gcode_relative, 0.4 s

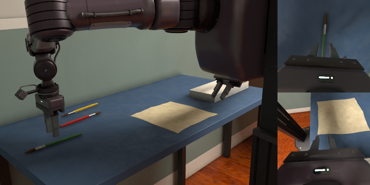R 348 -169 62, -20 74 -64, 97 26 1, 30. L 378 503 49, 0 0 -100, 97 23 0, 36. Base. Camera -559 659 434, 86 -43 -28, -46 -89 -3

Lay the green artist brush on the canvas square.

T2 G91 G1 X-0.7 Y-1.3 Z-20.6
